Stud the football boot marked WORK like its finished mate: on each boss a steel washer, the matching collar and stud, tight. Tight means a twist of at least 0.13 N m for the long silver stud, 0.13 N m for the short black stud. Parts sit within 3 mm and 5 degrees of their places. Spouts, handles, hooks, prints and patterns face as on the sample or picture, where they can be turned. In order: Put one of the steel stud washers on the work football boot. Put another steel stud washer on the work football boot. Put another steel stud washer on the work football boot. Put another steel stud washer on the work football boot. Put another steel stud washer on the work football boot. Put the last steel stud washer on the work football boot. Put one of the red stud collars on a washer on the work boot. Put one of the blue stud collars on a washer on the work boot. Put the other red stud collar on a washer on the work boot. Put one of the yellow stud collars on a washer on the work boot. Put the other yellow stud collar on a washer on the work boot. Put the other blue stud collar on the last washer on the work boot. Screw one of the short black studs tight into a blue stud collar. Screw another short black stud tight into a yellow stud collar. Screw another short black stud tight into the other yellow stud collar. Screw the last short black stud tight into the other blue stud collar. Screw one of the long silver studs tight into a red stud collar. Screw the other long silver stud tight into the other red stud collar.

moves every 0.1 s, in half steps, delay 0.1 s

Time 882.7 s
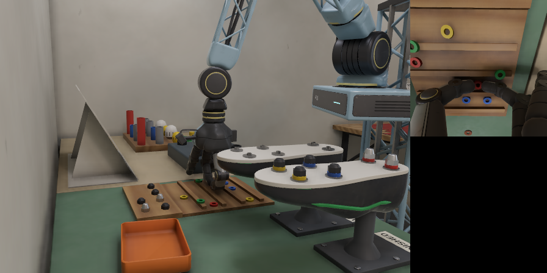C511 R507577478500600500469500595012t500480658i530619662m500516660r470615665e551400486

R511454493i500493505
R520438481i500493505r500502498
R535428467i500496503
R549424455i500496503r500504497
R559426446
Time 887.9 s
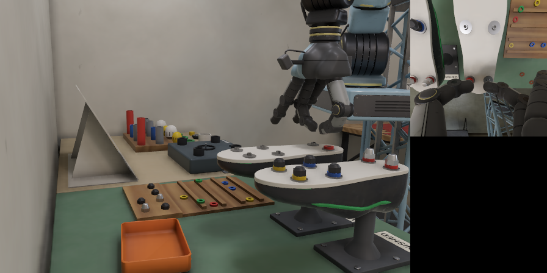C511 R558530430500600500468500595018t500478658i530621660m500519660r470622660e610374484

R431520580502496501500i500504496
R431532580502496501500
R433542577503496502500i500503497
R437548572503496502500
R440554572503496502500
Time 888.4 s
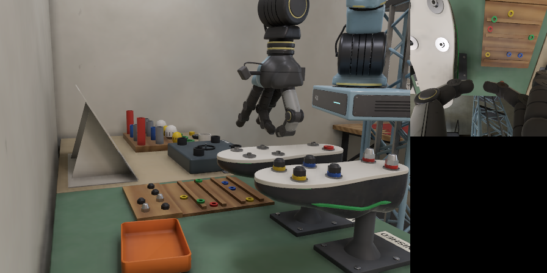C511 R539539452499600502464498593018t500478658i530620661m500519660r470625657e597375486

R439560569502496501500i500503497
R443566566502496501500
R446570561502496501500i500503497
R454572556502496501500i500503497
R459572548501496503500i500503497
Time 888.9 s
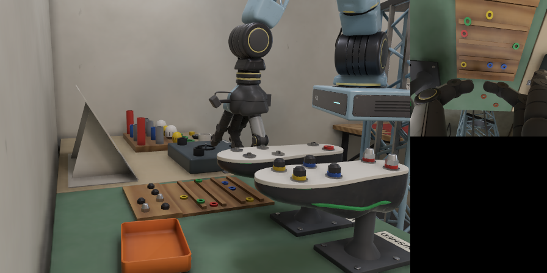C511 R524556469499600504460496592018t500478658i530618663m500519660r470625657e576385483

R470564536501498503500i500506494
R482554524501498503500
R491540511
R497526505
R499512502
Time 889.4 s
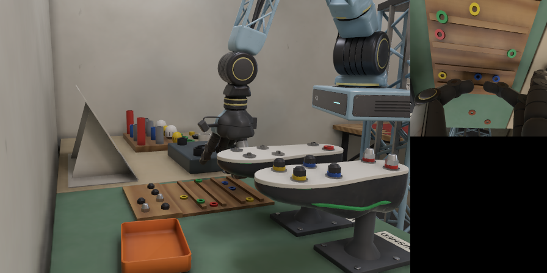C511 R519569475498600504458495591018t500478658i530619662m500519660r470625657e564393481

hold
hold
hold
R502514501
R502528501
R500532500
